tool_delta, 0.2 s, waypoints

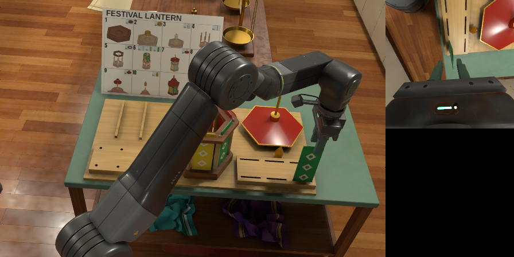R 389 844 800, 0 100 0, 4 0 100, 34. Base. Camera 1039, 4 71 71, 100 -6 0

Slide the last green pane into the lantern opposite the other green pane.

R501500513 B500500500
